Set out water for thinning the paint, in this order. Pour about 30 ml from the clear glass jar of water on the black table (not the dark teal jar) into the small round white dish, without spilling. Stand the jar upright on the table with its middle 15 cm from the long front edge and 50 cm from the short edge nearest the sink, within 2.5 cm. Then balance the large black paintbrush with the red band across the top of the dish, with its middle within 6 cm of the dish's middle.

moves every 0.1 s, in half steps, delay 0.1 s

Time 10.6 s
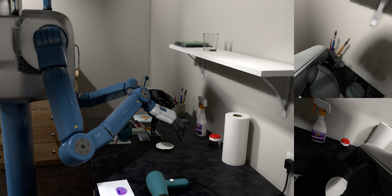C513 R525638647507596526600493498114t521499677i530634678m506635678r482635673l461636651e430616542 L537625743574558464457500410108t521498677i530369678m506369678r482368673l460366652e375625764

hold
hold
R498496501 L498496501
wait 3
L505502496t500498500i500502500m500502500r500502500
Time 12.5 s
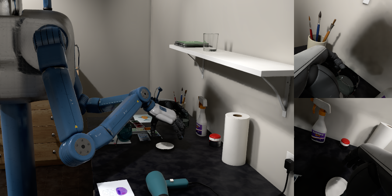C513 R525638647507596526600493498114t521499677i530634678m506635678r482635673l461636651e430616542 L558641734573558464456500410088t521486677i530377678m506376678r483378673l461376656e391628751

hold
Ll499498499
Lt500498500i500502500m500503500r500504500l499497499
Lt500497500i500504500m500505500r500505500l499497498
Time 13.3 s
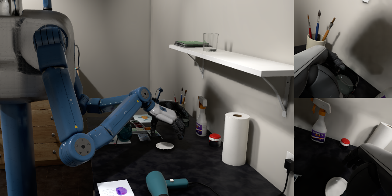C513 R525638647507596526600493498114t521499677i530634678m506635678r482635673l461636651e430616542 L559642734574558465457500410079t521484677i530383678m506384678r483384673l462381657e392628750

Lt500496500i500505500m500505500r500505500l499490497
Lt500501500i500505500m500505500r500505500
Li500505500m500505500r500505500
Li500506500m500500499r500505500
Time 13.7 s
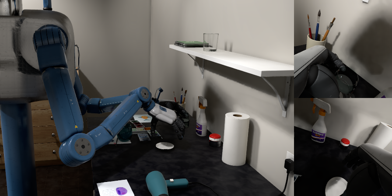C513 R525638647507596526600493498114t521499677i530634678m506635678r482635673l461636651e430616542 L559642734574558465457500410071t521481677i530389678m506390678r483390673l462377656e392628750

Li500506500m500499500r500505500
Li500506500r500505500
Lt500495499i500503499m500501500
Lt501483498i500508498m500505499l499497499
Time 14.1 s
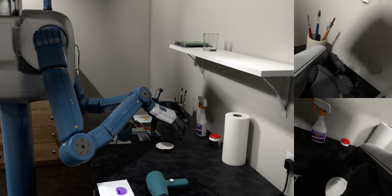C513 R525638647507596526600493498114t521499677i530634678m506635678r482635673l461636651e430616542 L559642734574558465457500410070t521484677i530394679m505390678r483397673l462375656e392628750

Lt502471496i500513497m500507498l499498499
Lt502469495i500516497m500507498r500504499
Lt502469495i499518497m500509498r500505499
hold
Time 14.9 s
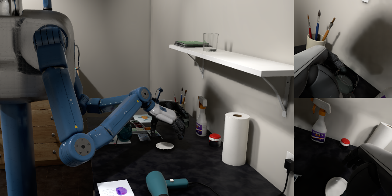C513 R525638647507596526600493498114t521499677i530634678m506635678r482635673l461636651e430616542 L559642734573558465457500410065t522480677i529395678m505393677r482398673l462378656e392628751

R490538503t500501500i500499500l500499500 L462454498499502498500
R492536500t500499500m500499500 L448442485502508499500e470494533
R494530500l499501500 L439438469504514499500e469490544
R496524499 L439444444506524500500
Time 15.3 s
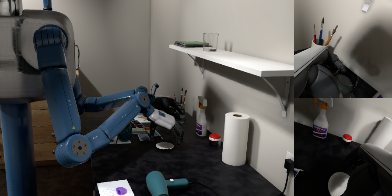C513 R523646647506596526600495499112t521500677i530633678m506634678r482634673l462631653e426618542 L551634733573558464455500411065t521480677i529395678m505393677r482398673l462378656e387628754

R498520501t500502500i500498500m500498500r500498500l499497501 L444460420508532500500
R500512500t500505500i500495500m500495500r500495500l500492502 L455474405510536499500
R499508498t500508500i500492500m500492500r500492500l500489502 L460486395510538499500e501484541
Rt500510500i500490500m500490500r500490500l499499500 L464488394508540500500e512480542
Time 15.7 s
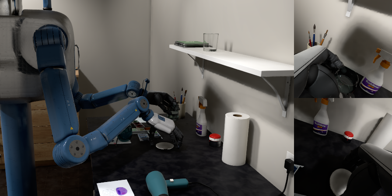C513 R523651647506596526600495499107t521502677i530630678m506631678r482631673l461625655e424618542 L540625718565560454439506421065t521480677i529395678m505393677r482398673l462378656e381626761

R498500501t500511500i500489500m500489500r500489500l499504498 L464490394508540500500e520478540
Rt500510500i500495500m500495500r500495500 L464488394508540500500e526478534
Rt500498500i500495500m500501500r500495500 L465490398510538499500e533480530
Rt500501500i500499500m500499500r500496500l499502498 L468490407508534500500
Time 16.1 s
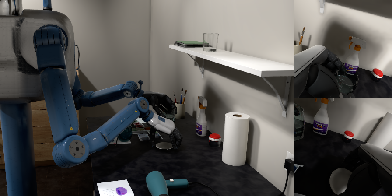C513 R523651647506596526600494499087t522512677i530618678m506622678r482619673l462619657e424618542 L532624696552564444421511440065t521480677i529395678m505393677r482398673l462378656e384622768

Rt500505500i500498500m500496500l499500498 L472490421506530500500
Rt500511500i500497500 L478490436506526500500
L482492449504522501500
Rt499511500i500495500m500495500r500498500l500498500 L486494464502516501500
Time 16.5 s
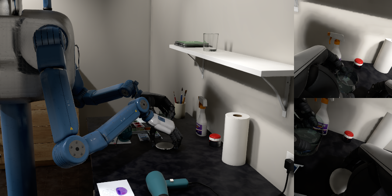C513 R523651647506596526600494498086t522512677i530617678m506622678r482616673l461618655e424618542 L526623678540568438410514458065t521480677i529395678m505393677r482398673l462378656e390620771

Rm500494499 L490496478502510499500
L495496489
hold
Lt500469494m501508498
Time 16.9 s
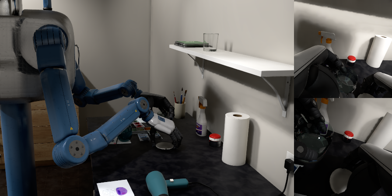C513 R523651647506596526600494498085t522513677i530615678m505622678r482616673l461617655e424618542 L524623673535569437407515465065t521480677i529395678m505393677r482398673l462378656e392619771

L498496501
Rt500508500i500498500m500496500
Rt500503500i500499500m500499500r500499500
Rt500499500i500501500m500501500r500501500
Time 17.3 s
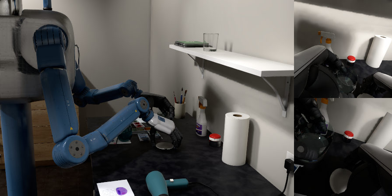C513 R523651647506596526600494498085t522512677i530615678m505622678r482616673l461617655e424618542 L524623673535569436407515466064t521480676i529395678m505393678r482398673l462378656e392619771

Rl500501500
Rt500499500i500501500m500501500r500501500l500502500
Rt500499500i500501500m500501500r500502500l500502500
Rt500497500i500503500m500503500r500504500l500503500
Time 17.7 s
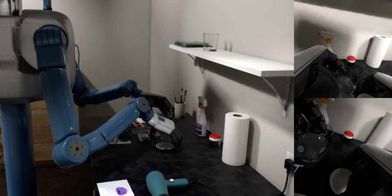C513 R523651647506596526600494498088t522511677i530617678m505624678r482617673l461618655e424618542 L524623673535569436407515466064t521480676i529395678m505393678r482398673l462378656e392619771

Rt500494500i500509500m500505500r500508500l500507500
Rt500496500i500509500r500509500l501505500
R498498501m500501500r500506500l501503500
Rm500499500l500504499
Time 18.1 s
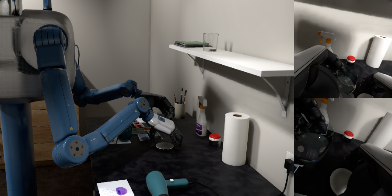C513 R523651647506596526600494498100t522506677i530626678m505628678r482626673l462625655e424618542 L524623673535569436407515466064t521480676i529395678m505393678r482398673l462378656e392619771

R498500501l499505499
R498502501
R498502501
R498502501
Rt499501500
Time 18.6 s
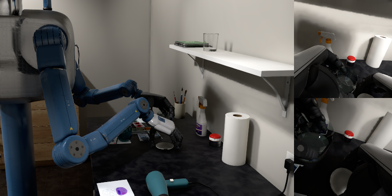C513 R523652647506596526600495499100t522506677i530626678m505627678r482627673l461628655e424618542 L524623673535569436407515466064t521480676i529395678m505393678r482398673l462378656e392619771

Rt499503500i500497500m500497500r500497500l500497500
R498502501t499506500i500493500m500493500r500493500l500496500
Rt500510500i500490500m500490500r500490500
Rt500511500i500495500m500495500r500495500
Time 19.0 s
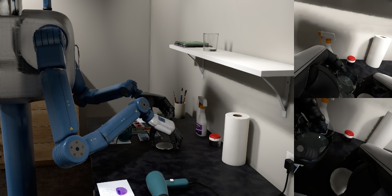C513 R523652647505596526600495499096t522506677i530623678m505624678r482624673l462621656e424618542 L524623673535569436407515466064t521480676i529395678m505393678r482398673l462378656e392619771

Rt499504500i500495500m500495500r500495500
Rt499502500i499500500m500499499r500496500l498502498
Rt499506500i500498500m500498499l498498498
Rt499510500i500497500m501497499l499497498
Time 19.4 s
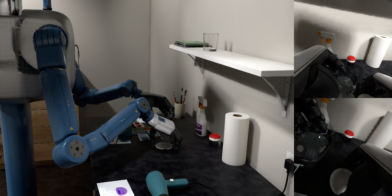C513 R523652647505596526600495498087t522510677i530617678m505620678r482616673l462620657e424618542 L524623673535569436407515466064t521480676i529395678m505393678r482398673l462378656e392619771

hold
Rt499511500i500495500m500495500r500497500l500498500
Rm500494500
Lt502469495r500505499
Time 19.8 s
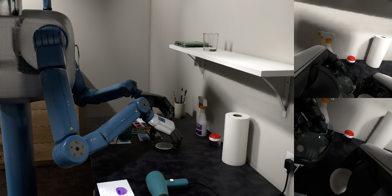C513 R523652647505596526600495498085t522511677i530616678m506620678r482614673l461617655e424618542 L524623673535569436407515466064t521480676i529395678m505393678r482398673l462378656e392619771

Rt500512500l500499500
R498498501 L498498499502500499500
R498494501 L495500497504500499500
R498484501 L491504496510500497500e504500499
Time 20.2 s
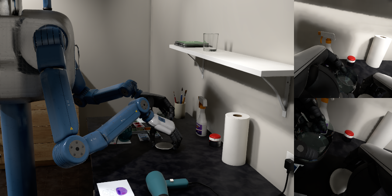C513 R523652647505596526600495498085t522511677i530615678m505619678r482613673l461615655e424618542 L524623673535569437407515466064t521480676i529395678m505393678r482398673l462378656e392619771

R498472501500500500500e516494500 L484510494515500496500e499502496
R498460501496500501500e528492503 L483514492521500492500e497506488
R498450501493500504500e539492512 L482516488524500491500e497510482
R499450502491500505500e543494519 L486514487528500488500e501510481
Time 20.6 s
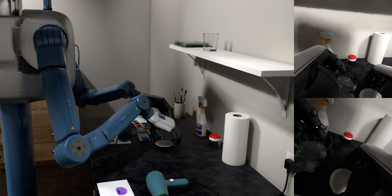C513 R523647647505597525600495498085t522511677i530615678m505619678r482613673l461615655e426617542 L522626672537574444408522467064t521480676i529395678m505393678r482398673l462378656e392620770

R499458504489500505500 L490510486530500488500
R499472504489500505500 L496508485528500488500
R499480502493500504500 L503506482528500488500
R499488502 L507504481524502491500
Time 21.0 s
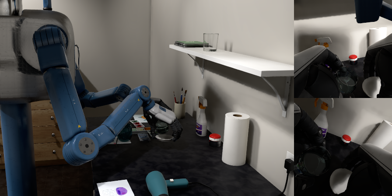C513 R523639647502598519600498498085t522511677i530615678m505619678r482613673l461615655e434617545 L521629670544580460411536473064t521480676i529395678m505393678r482398673l462378656e392622765

R496494501498498501500 L514500482523500492500
L514498484519500493500
L512496484515500494500t502467494i500519496m500510498r500504499
L509498489509502495500
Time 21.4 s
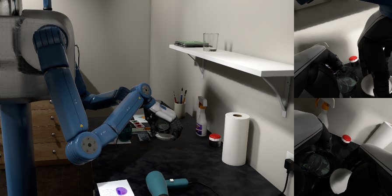C513 R523638647501599517600499499085t522511677i530615678m505619678r482613673l461615655e435616546 L524630667550583473413545479064t521480676i529395678m505393678r482398673l462378656e396624760

L507498494505502496500
L501496498503500497500
hold
R498496501
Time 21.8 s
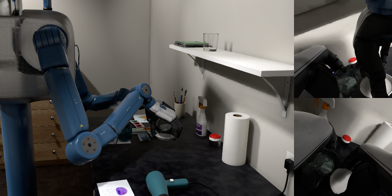C513 R523638647501599517600499499085t522511677i530615678m505619678r482613673l461615655e435616546 L526631665552583478414549483064t522480676i530396678m505393678r482399672l462378656e398624758

hold
hold
hold
hold
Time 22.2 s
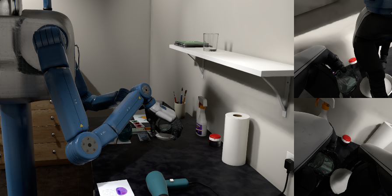C513 R523638647501599517600499499085t522511677i530615678m505619678r482613673l461615655e435616546 L526631665552583478415549482064t522480676i530396678m505394678r482399672l462378656e398624757

hold
hold
hold
hold
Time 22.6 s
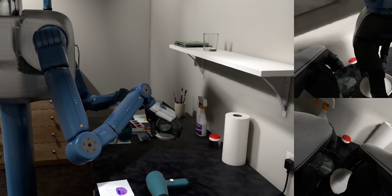C513 R523638647501599517600499499085t522511677i530615678m505619678r482613673l461615655e435616546 L526631665552583478415549482064t522480676i530396678m505394678r482399672l462378656e398624757

hold
L513500486512500497500e527498484
R498496501502500499500 L523502473523498492500e542500465
R498498501 L517500472528498490500
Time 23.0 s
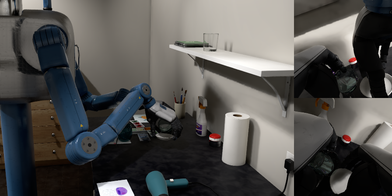C513 R523638647501599517600499499085t522511677i530615678m505619678r482613673l461615655e435616546 L527631665552583480415550484064t522480676i530396678m505394678r482399672l462378656e399624756

L502498485526500491500
L494494493524500489500
L495494495522500490500
L496496495518500491500
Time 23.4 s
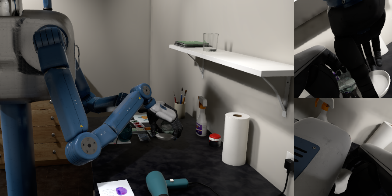C513 R523638647501598518600499499085t522511677i530615678m505619678r482613673l461615655e435617546 L529631661558581496419558493064t522480677i530396678m505394678r482399672l462378656e404624751

L497496497515502494500
L496496499510502497500
L496494501506500498500
R496496501501500498500
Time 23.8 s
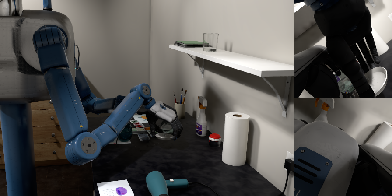C513 R523638647501598518600499499085t522511677i530615678m505619678r482613673l461615655e435617546 L529631661562578505422562500064t522480677i530396678m505394678r482399672l462378656e405624750

R496496501503500497500 L496494499502500499500
R498496501504500499500 L496494499502500499500
R498496501504500499500 L498494499503500497500
R498496501503500497500 L498494501
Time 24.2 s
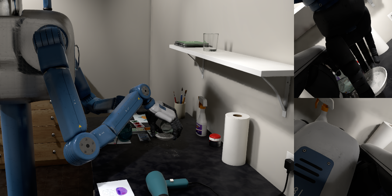C513 R523638647502598520600498499085t522511677i530615678m505619678r482613673l461615655e434617545 L529630661563578506422563501064t522480677i530396678m505394678r482399672l462378656e405624749

R498498501505500496500 L498494499502500499500
R498496499 L496492499502500499500
R498496499504500499500
R496496501504500499500 L496494499502500499500
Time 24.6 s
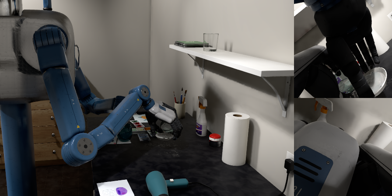C513 R523638647504597523600497499085t522511677i530615678m505619678r482613673l461615655e432617544 L529630660563577508423563502064t522480677i530396678m505394678r482399672l462378656e405624749

R496498501 L498494499502500499500
R498498501503500497500
R498496501 L498494501501500498500
R496496501504500499500 L496494499
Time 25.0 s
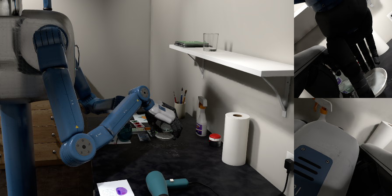C513 R523638647504597525600496499085t522511677i530615678m505619678r482613673l461615655e430617543 L529629660563577508423564503064t522480677i530396678m505394678r482399672l462378656e405624749

L496494499504500499500
R498498501502500499500
hold
L496498501502500499500
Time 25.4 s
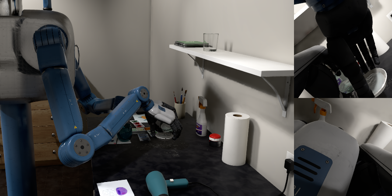C513 R523638647505596527600495499085t522511677i530615678m505619678r482613673l461615655e429617542 L529629660564576510423564504064t522480677i530396678m505394678r482399672l462378656e406624748

L496496501500500500500e505496505
L499496504487500504500e503496510
L503496510472500510500
L502496514463500515500
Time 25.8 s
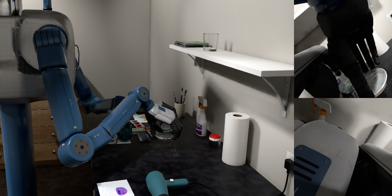C513 R523638647505596527600495499085t522511677i530615678m505619678r482613673l461615655e429617542 L529629660563577508423564502064t522480677i530396678m505394678r482399672l462378656e406624749

L498492515463500517500
L482490524463500517500
L469486530464500514500e469496538
L474490524477500508500
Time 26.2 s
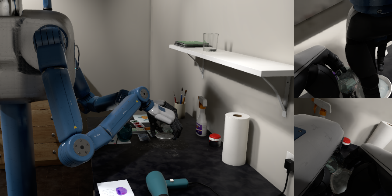C513 R523638647505596527600495499085t522511677i530615678m505619678r482613673l461615655e429617542 L528629661554583486416552487064t522480677i530396678m505394678r482399672l462378656e402624753

hold
hold
hold
hold
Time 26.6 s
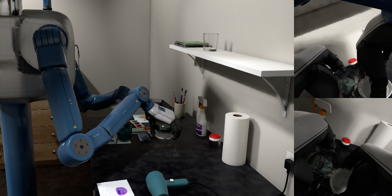C513 R523638647505596527600495499085t522511677i530615678m505619678r482613673l461615655e429617542 L525628664551583477414547482064t522480677i530396678m505394678r482399672l462378656e399624757

hold
R497496503 L497496503
R497496503
R497496503 L497498503
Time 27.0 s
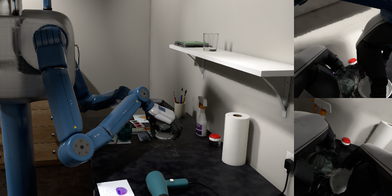C513 R523638647505596527600495499085t522511677i530615678m505619678r482613673l461615655e429617542 L525628664551583478414547482064t522480677i530396678m505394678r482399672l462378656e399624756

hold
hold
hold
hold
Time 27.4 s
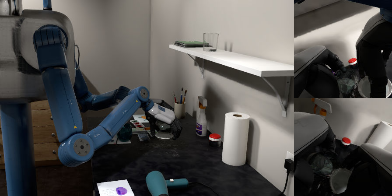C513 R523638647505596527600495499085t522511677i530615678m505619678r482613673l461615655e429617542 L525628664551583478414548482064t522480677i530396678m505394678r482399672l462378656e399624757

hold
hold
hold
hold
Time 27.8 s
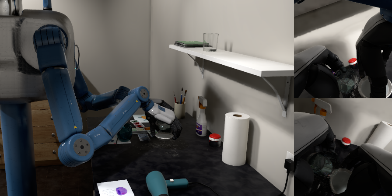C513 R523638647505596527600495499085t522511677i530615678m505619678r482613673l461615655e429617542 L525628664551583478414548482064t522480677i530396678m505394678r482399672l462378656e399624757

hold
hold
hold
hold
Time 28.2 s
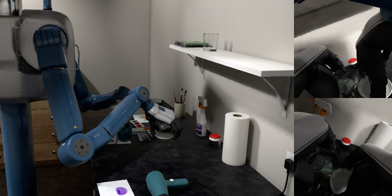C513 R523638647505596527600495499085t522511677i530615678m505619678r482613673l461615655e429617542 L525628664551583478414548482064t522480677i530396678m505394678r482399672l462378656e399624757

hold
hold
hold
hold
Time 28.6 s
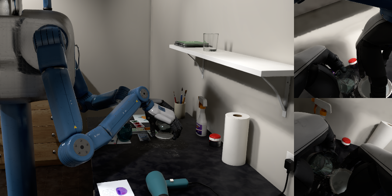C513 R523638647505596527600495499085t522511677i530615678m505619678r482613673l461615655e429617542 L525628664551583478414548482064t522480677i530396678m505394678r482399672l462378656e399624757

hold
hold
hold
hold
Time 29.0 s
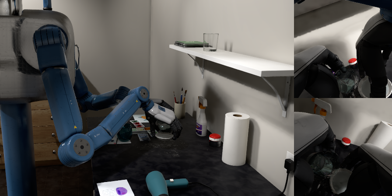C513 R523638647505596527600495499085t522511677i530615678m505619678r482613673l461615655e429617542 L525628664551583478414548482064t522480677i530396678m505394678r482399672l462378656e399624757

hold
hold
hold
hold
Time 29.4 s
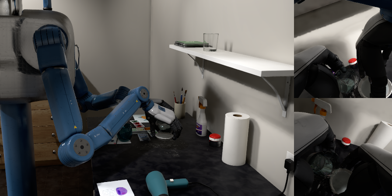C513 R523638647505596527600495499085t522511677i530615678m505619678r482613673l461615655e429617542 L525628664551583478414548482064t522480677i530396678m505394678r482399672l462378656e399624757

hold
hold
hold
hold
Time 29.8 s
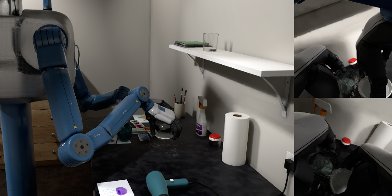C513 R523638647505596527600495499085t522511677i530615678m505619678r482613673l461615655e429617542 L525628664551583478414548482064t522480677i530396678m505394678r482399672l462378656e399624757

hold
hold
hold
hold
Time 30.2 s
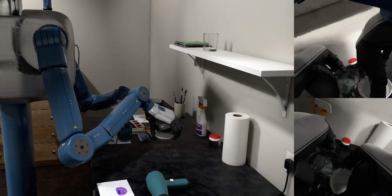C513 R523638647505596527600495499085t522511677i530615678m505619678r482613673l461615655e429617542 L525628664551583478414548482064t522480677i530396678m505394678r482399672l462378656e399624757

hold
hold
hold
hold
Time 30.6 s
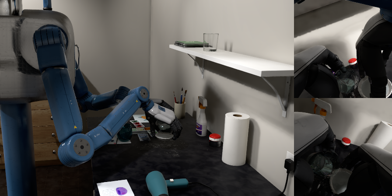C513 R523638647505596527600495499085t522511677i530615678m505619678r482613673l461615655e429617542 L525628664551583478414548482064t522480677i530396678m505394678r482399672l462378656e399624757

hold
hold
hold
hold
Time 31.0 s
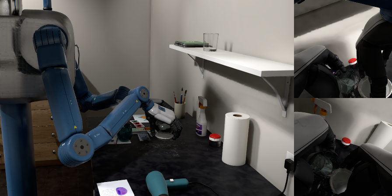C513 R523638647505596527600495499085t522511677i530615678m505619678r482613673l461615655e429617542 L525628664551583478414548482064t522480677i530396678m505394678r482399672l462378656e399624757

hold
hold
hold
hold
